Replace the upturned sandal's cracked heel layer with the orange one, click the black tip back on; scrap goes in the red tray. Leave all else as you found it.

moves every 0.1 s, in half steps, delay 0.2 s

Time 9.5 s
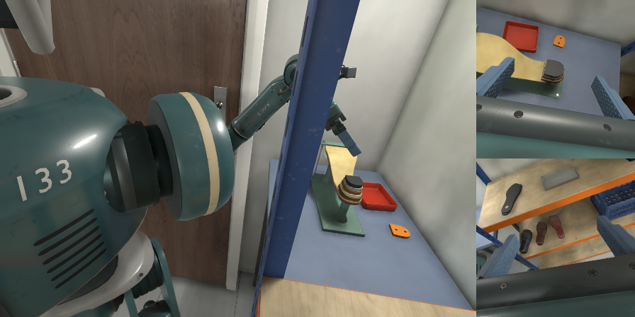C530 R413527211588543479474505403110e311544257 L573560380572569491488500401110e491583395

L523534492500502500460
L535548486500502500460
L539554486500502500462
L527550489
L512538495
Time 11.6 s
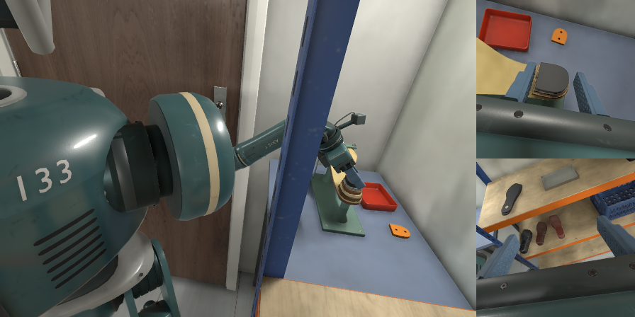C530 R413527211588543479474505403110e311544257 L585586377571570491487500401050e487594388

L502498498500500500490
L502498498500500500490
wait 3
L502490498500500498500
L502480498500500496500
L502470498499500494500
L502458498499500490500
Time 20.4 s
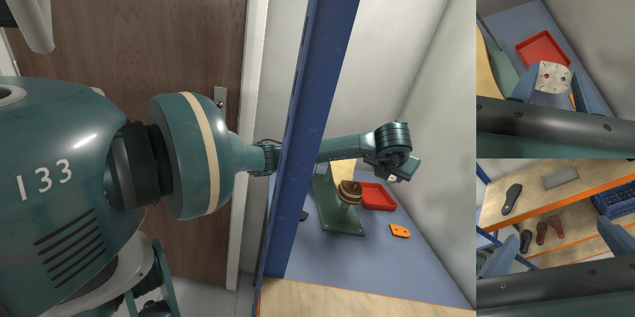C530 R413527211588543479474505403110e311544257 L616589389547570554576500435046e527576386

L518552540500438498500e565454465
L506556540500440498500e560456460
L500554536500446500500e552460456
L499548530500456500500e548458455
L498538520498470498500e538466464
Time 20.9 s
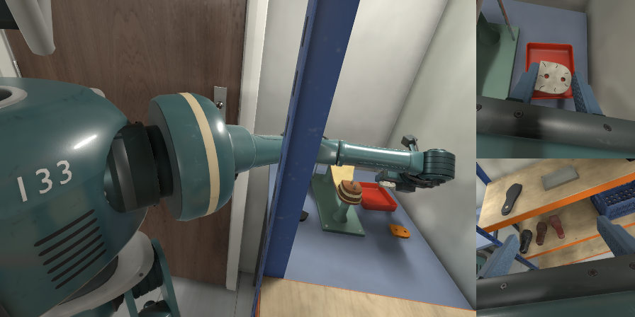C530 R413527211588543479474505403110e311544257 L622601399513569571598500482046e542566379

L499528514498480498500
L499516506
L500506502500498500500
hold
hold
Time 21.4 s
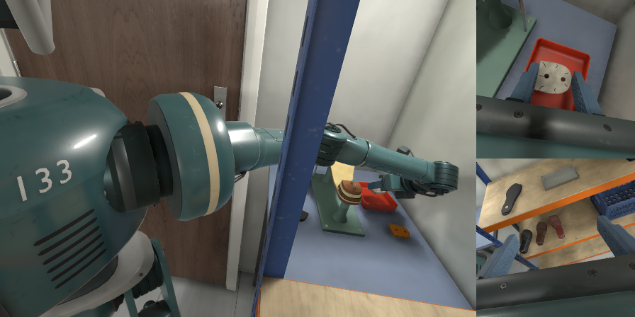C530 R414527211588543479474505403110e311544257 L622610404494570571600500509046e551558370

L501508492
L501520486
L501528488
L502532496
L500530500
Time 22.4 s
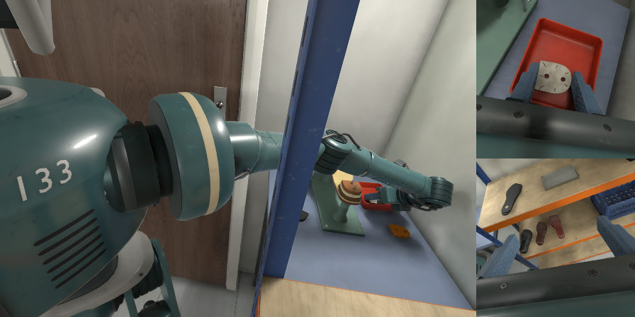C530 R413527211588543479474505403110e311544257 L622620402493569572600500509046e553561366

hold
hold
hold
L500504500
L500508498
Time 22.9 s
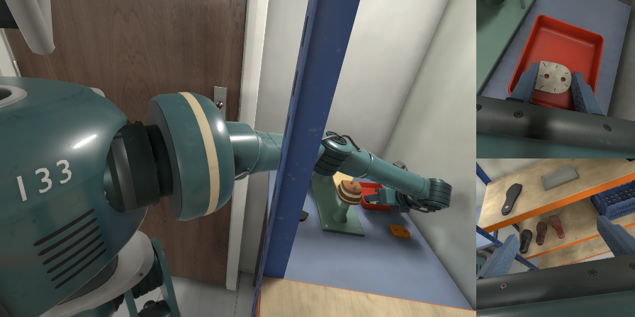C530 R413527211588543479474505403110e311544257 L622621402494569572600500508046e553562365

L500500500
hold
hold
hold
hold
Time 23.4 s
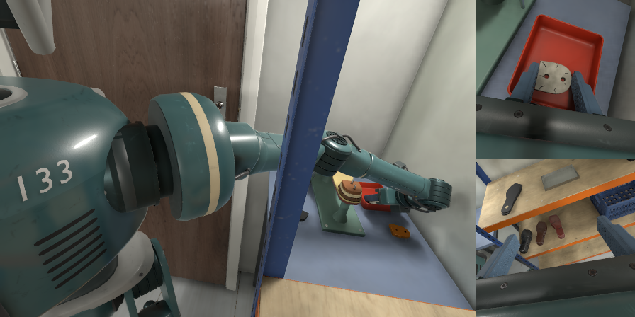C530 R413527211588543479474505403110e311544257 L622621402494569572600500508046e553562365

hold
L498500500500500500510
L498500500500500500506
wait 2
L500498500
L500484500
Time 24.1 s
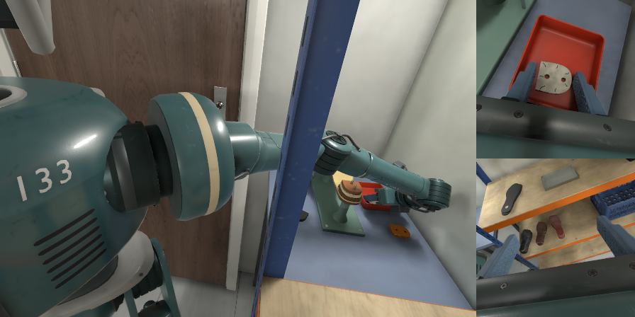C530 R413527211588543479474505403110e311544257 L622621402494569572600500508052e553562366

L500468500
L500452498
L501446494500500500513
L502454480498504500500
L502470464494510501500
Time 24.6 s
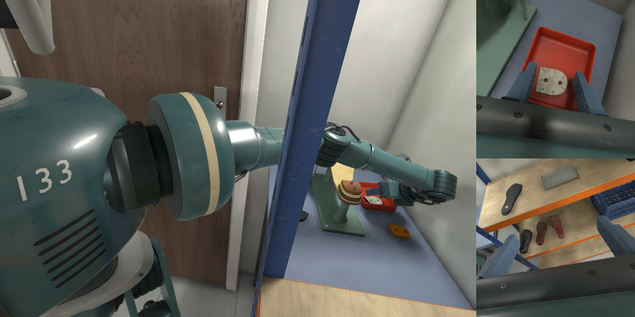C530 R413527211588543479474505403110e311544257 L622613401494569572600500508052e552558368

L504486441492518501500
L508498419490524499500
L508504407490526501500
L508504403488526501500
L507506413488524503500
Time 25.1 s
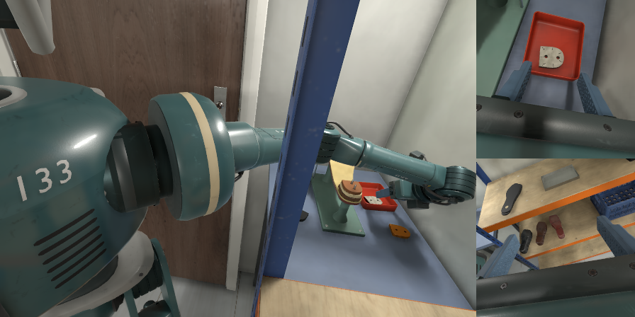C530 R413527211588543479474505403110e311544257 L623608383507574566599500490065e549559372

L505510433490518503500
L504514459494512501500
L502518482
L499514494
hold
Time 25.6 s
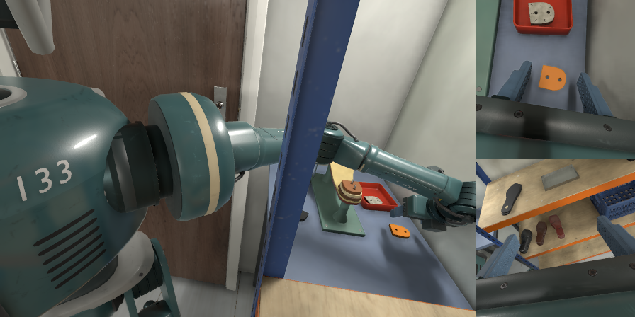C530 R413527211588543479474505403110e311544257 L625610368515579560597500475065e550558371

hold
L500500502
L500502502
L502512504
L505524506
L505528506500502500500
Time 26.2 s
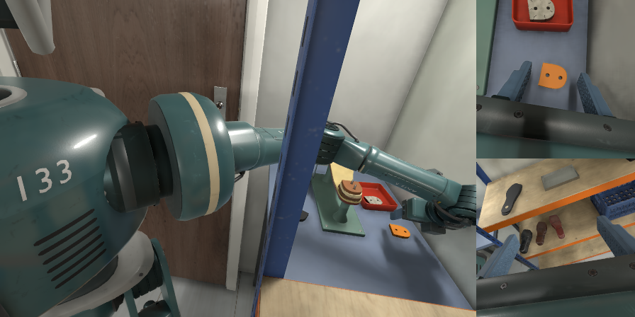C530 R413527211588543479474505403110e311544257 L625611368515579560597500476065e551558371

L505526506
L502526504
L502524502
L500520502
L500518500500500500460
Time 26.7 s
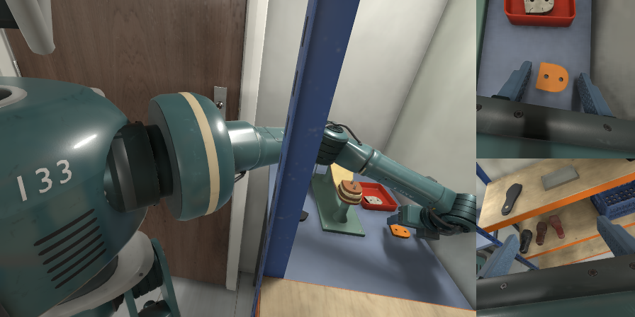C530 R413527211588543479474505403110e311544257 L626619369515579560597500475065e552557369

L500512500500500500460
L500504502500500500460
L500500502498500500460
L500500502500500500490
L500500502500500500490
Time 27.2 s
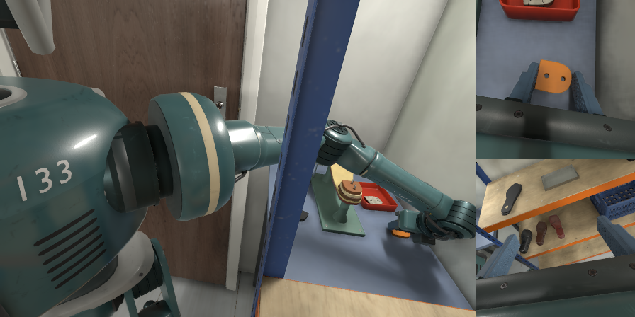C530 R413527211588543479474505403110e311544257 L626622370515579560597500475046e552557368

L500500500500500500490
L500500500
hold
hold
L500484500
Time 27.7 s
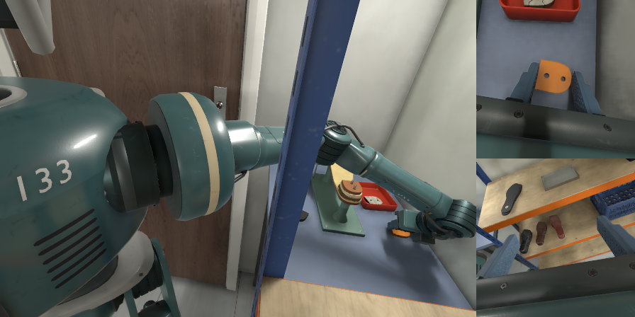C530 R413527211588543479474505403110e311544257 L626622370515579560597500475046e552557368

L500466498500502500500
L494458499500506502500
L488454499500510502500
L482448500500518500500
L472442499500528500500
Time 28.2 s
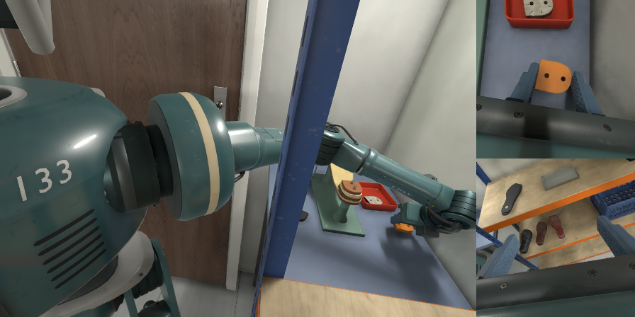C530 R413527211588543479474505403110e311544257 L625615369517579559596501472046e550559371

L460432500500540500500
L448424503500550500500
L440424506500556502500
L439428508500558502500
L437434513500560502500e416534539
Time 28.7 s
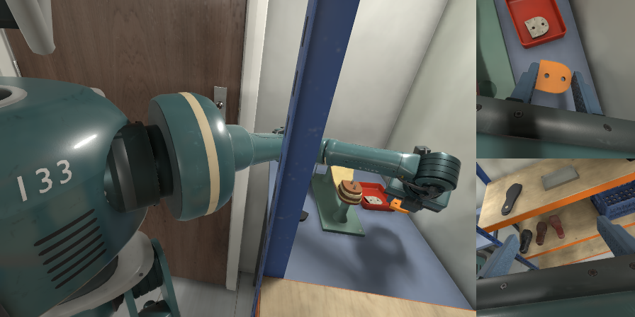C530 R414527211588543479474505403110e311544257 L614596370537579549580500440046e536568384

L433442515500562502500e414542527
L431452515498562502500e412538523
L429462513498560502500e421542510
L423474514498560502500e421552498
L421486514498558502500e421544496
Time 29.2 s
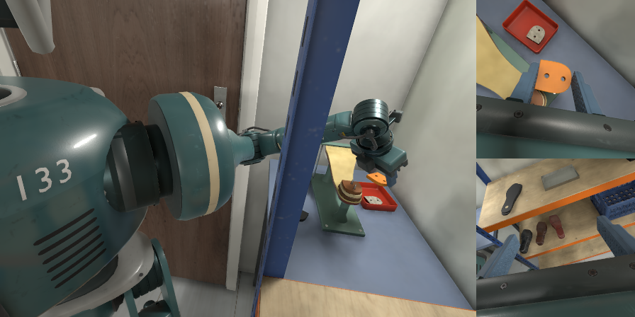C530 R413527211588543479474505403110e311544257 L594579375559579519530500405046e508579394

L427498514498552502500e425532496
L441506510498542500500
L462512504498528500500
L480514502500514502500
L492510501
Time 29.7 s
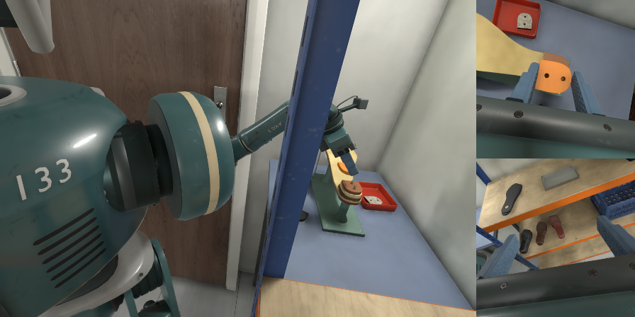C530 R413527211588543479474505403110e311544257 L577578378561579493489500401046e490588392

hold
hold
hold
L518504496
L534508494
L540512494500500498500
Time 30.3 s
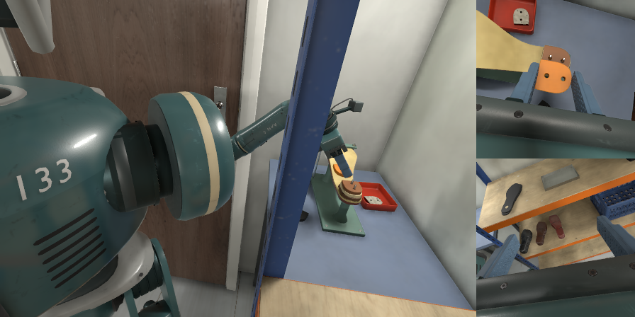C530 R413527211588543479474505403110e311544257 L576579378561579492487500401046e490588392

L534512494
L524512496
L514514497
L506514497
L502514500
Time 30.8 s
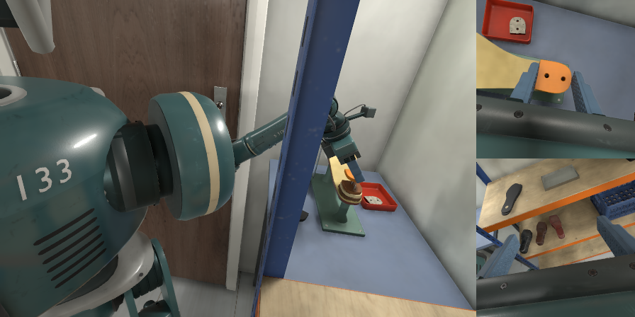C530 R413527211588543479474505403110e311544257 L585583377561579492487500401046e494588392

L500514500
L500514500
L500514500
L500518500498500502500
L500520500
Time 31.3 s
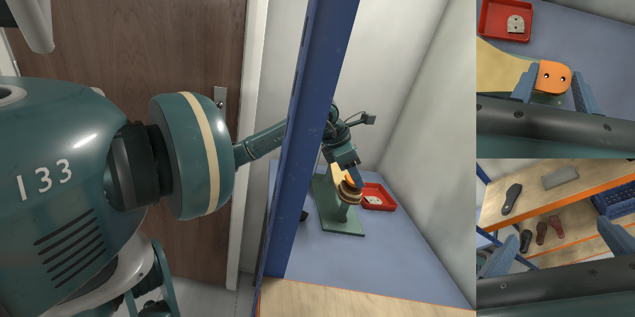C530 R413527211588543479474505403110e311544257 L585586377561579492487500401046e493589391

L500520500
L500514498
hold
hold
L500506500
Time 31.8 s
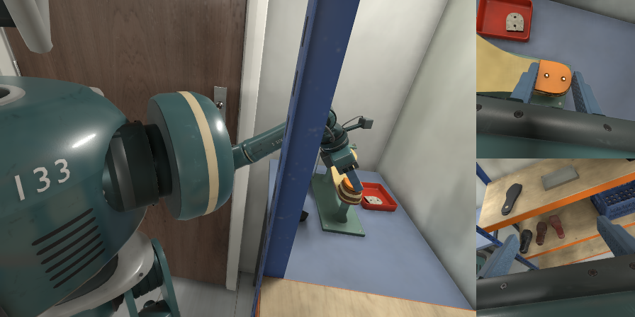C530 R413527211588543479474505403110e311544257 L585588377562578492487500401046e491591390

L500502500501500506512
hold
hold
hold
L500496500
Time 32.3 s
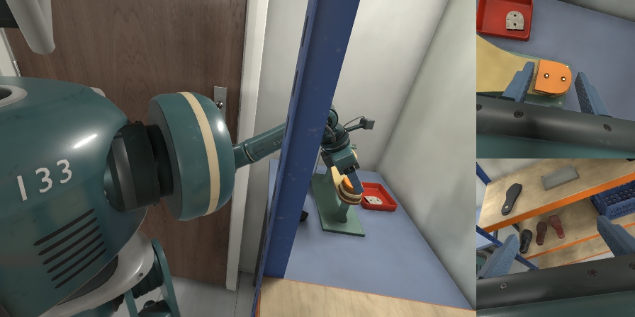C530 R414527211588543479474505403110e311544257 L585589377561579492487500401058e492590391

L500480500
L498464500
L484456502500506498500
L466460506500512496503
L441480508497520494500
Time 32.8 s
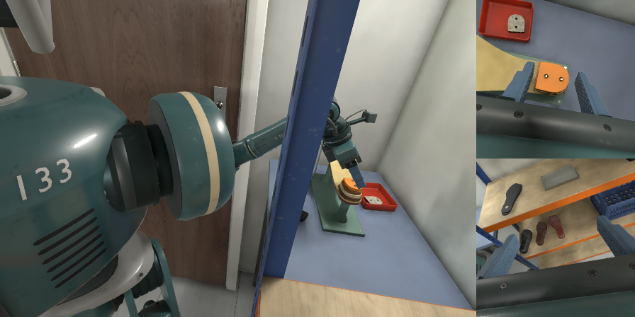C530 R414527211588543479474505403110e311544257 L585583377560579492487500401058e494588392

L421506510497530492500e431534479
L417536515495534492500e417550460
L425562516495536492500e416550448
L433578513495538490500e424546444
L441586510495536492500e436540444
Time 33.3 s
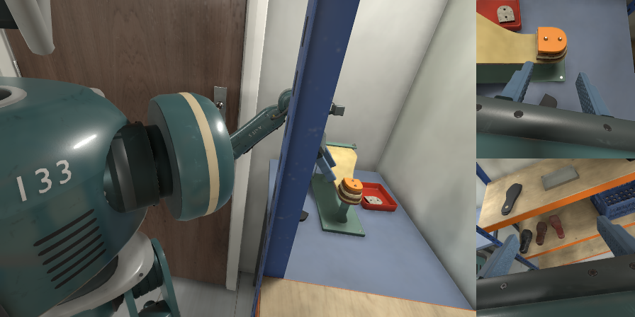C530 R413527211588543479474505403110e311544257 L566585380562575475463500407061e480594388

L454586507495530494500
L468580503496522496500
L482562500498512498500
L492542501500506500500
L498522500
